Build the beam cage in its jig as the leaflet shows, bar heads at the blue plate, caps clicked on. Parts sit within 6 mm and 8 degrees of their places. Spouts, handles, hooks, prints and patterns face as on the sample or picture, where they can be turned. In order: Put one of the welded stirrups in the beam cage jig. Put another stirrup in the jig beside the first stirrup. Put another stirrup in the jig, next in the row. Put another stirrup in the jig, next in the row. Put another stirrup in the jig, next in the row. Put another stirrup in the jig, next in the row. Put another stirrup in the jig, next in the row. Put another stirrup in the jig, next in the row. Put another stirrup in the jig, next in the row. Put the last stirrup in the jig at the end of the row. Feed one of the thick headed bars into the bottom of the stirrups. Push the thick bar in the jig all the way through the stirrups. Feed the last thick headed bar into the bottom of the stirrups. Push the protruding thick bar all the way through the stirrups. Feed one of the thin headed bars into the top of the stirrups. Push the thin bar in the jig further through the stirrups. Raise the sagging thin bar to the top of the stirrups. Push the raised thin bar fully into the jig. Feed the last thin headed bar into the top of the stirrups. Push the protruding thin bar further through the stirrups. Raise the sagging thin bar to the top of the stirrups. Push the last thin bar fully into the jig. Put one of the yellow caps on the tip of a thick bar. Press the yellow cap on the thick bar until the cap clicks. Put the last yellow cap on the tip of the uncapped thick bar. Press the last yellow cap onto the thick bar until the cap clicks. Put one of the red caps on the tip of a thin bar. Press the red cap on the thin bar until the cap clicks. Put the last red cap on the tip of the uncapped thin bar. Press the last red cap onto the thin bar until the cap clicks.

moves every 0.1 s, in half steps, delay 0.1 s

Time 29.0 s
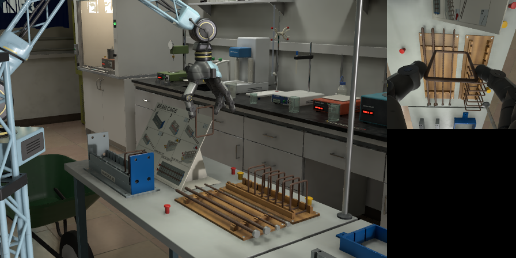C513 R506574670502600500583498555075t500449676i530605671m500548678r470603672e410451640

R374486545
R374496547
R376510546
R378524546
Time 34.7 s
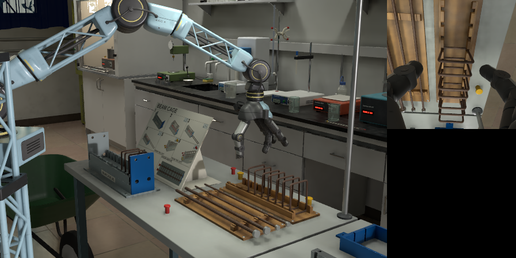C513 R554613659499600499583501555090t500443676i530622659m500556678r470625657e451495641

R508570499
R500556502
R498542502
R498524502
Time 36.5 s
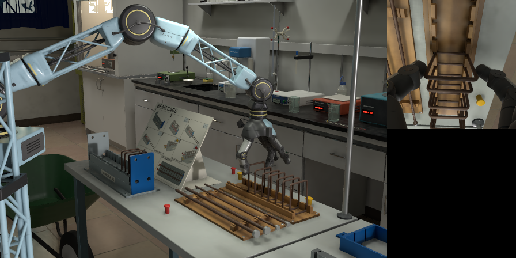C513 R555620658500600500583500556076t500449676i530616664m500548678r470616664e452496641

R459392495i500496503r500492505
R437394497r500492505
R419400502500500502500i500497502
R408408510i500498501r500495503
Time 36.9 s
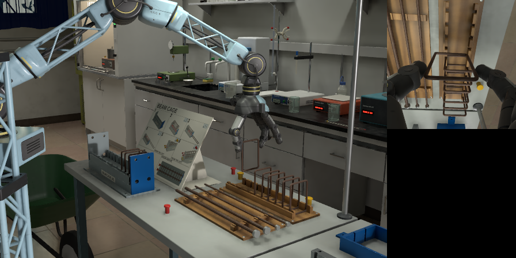C513 R545597658501600500583499555076t500449676i530612667m500548678r470607670e439476639

R402420518500500502500
R395430525i500498501
R390442532i500496502
R387452540501500504500
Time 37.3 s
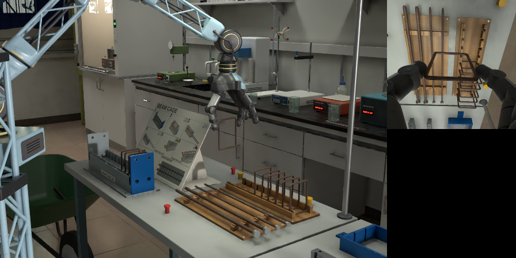C513 R523581662501600501583499555076t500449676i530609669m500548678r470603672e419457638

R384462547i500496502
R383472549i500496502
R382482556
R383492560
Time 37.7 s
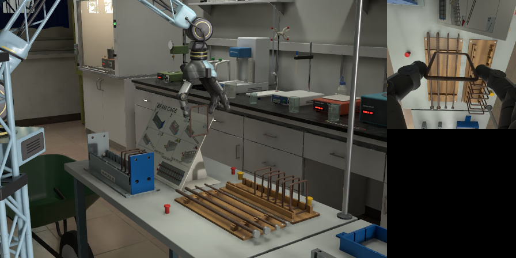C513 R501574670500600502583499555076t500449676i530604671m500548678r470603672e405448638

R385500559
R384508557501500504500
R386516555
R388526555
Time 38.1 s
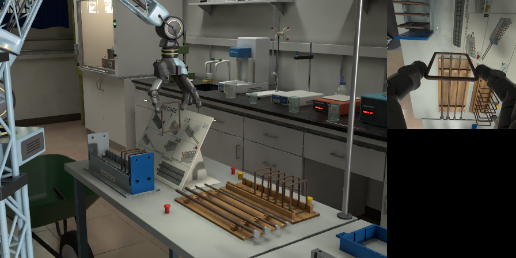C513 R473574685499600502583500555076t500449676i530603672m500548678r470603672e387439638

R389536550
R390546544502500502500
R396562531
R406576519
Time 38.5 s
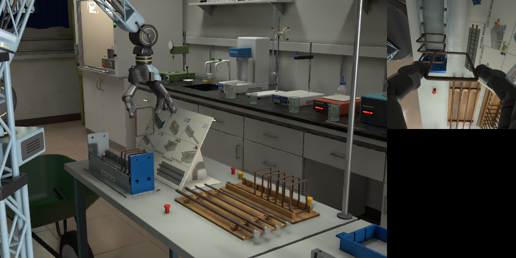C513 R452581694499600502583500555076t500449676i530603672m500548678r470603672e381438639

R432588506
R459590495
R482572491
R495548495
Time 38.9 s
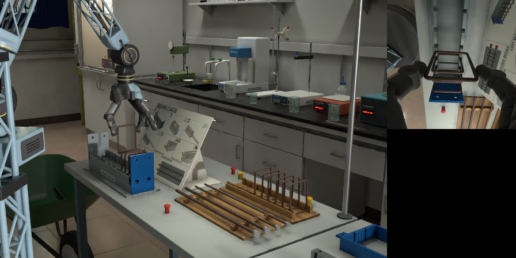C513 R436600696499600503583500555076t500449676i530603672m500548678r470603672e381440646

R498524498
hold
hold
hold
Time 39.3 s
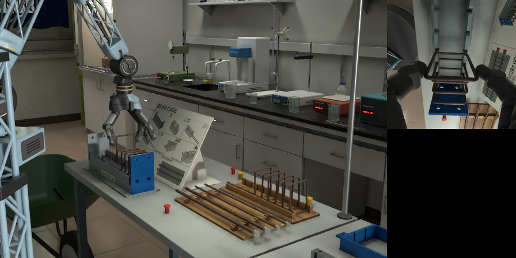C513 R435606695498600503583500555076t500449676i530603672m500548678r470603672e385443649

R500516500
R500532500502500500500t500504500i500502499m500494499r500501499
R500540500i500503498m500495499r500503498
R502538498t500503500i500504498r500504497
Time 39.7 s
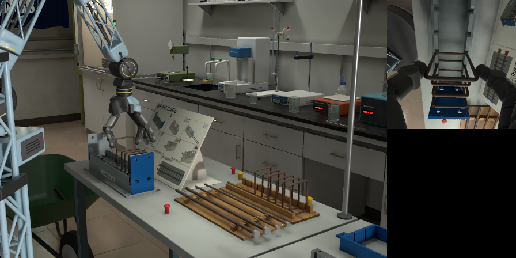C513 R435611695498600504583499555076t500449676i530603672m500548678r470603672e388445652

R500536498i500505497r500505497
R500532500m500495500r500505498
R498518500i500504498r500504498
Ri500503498m500496500r500502498
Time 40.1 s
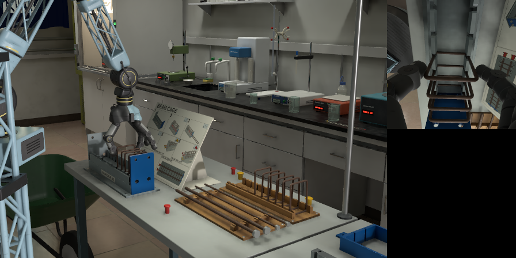C513 R435619695498600504583500555076t500449676i530608669m500549678r470610669e392449655

Ri500503498r500501499
R500500500r500502498
Rt500502500m500497500r500501499
Rt500501500i500499500m500499500r500499500
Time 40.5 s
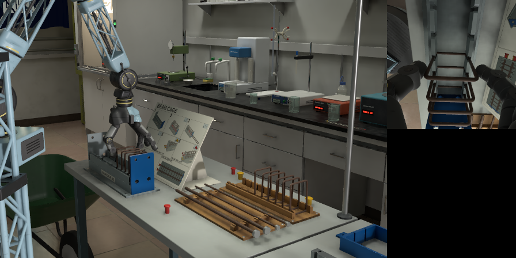C513 R435619695498600504583499555076t500449676i530611667m500549678r470611667e392449655

R500500500500500502500t500499500i500499501m500501500r500499501
Rr500499501
R502496500t500499500m500501500
R500478500t500498500m500501500
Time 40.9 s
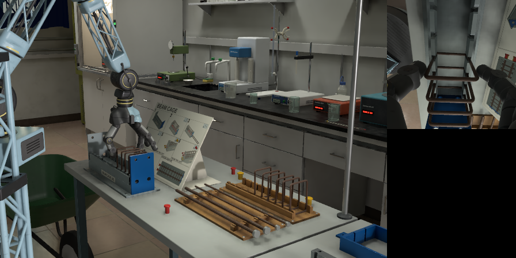C513 R435619695497600504583500555078t500448676i530611668m500550678r470610668e393449655

R500454498500500498500t500496500m500503500
R509426494t500494500i500504497m500505500r500505497
R523410492i500509493r500510493
R550406485t500497500i500511492r500511492
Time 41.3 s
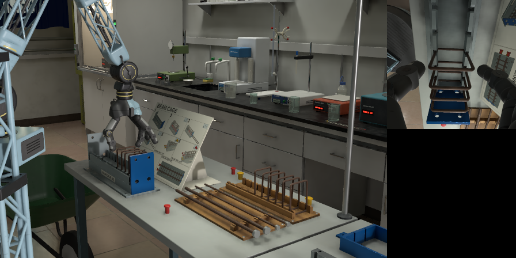C513 R437607695499600504583499555086t500444676i530612667m500553678r470612667e385442647

R575412476498500500500i500509493r500509493
R594424469i500506495r500506495
R604436465498500500500
R609450464i500504496r500502498
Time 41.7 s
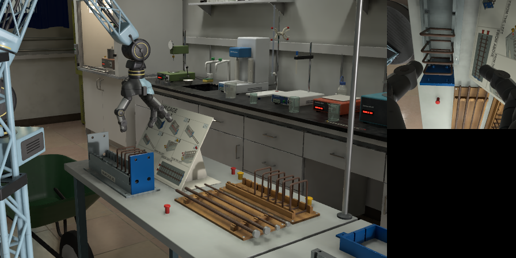C513 R451590690499600504583499555089t500443676i530622660m500555678r470622659e384439640

R613462464
R615472461498500498500r500501499
R619480459
R617492459
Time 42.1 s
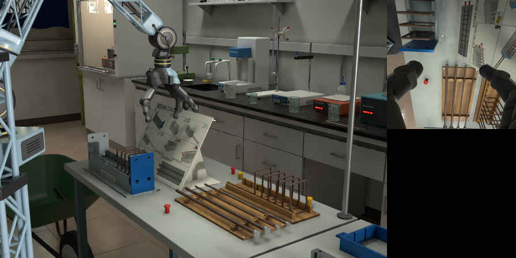C513 R475581682498600503583500556089t500443676i530622660m500555678r470624657e393442639

R617502459
R617510459
R617518459
R615526459
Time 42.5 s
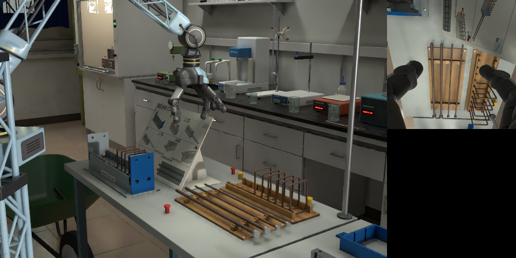C513 R501581673498600502583500556089t500443676i530622660m500555678r470624657e408450640

R615534459499500496500
R611540460
R609546462
R605554463498500498500
